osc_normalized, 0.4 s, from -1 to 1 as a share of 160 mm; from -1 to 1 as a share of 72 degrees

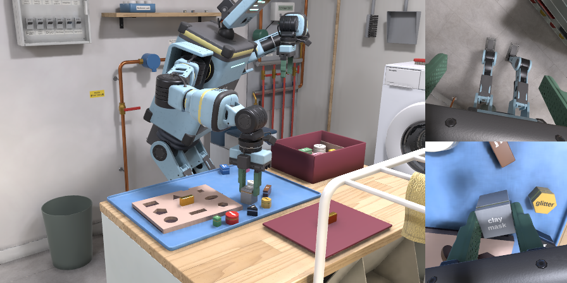R 438 -663 42, 0 0 -100, 98 -22 0, 36. L 342 129 271, 0 0 -100, 0 -100 0, 110. Base. Camera 792 -1782 535, -37 88 -29, 92 39 0

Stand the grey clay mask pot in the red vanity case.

[0.016, 0.034, 0.159, 0.000, 0.001, 0.014, 0.47, 0.000, 0.000, 0.000, 0.000, 0.000, 0.000, -1.00, 0.000, 0.000, 0.000]
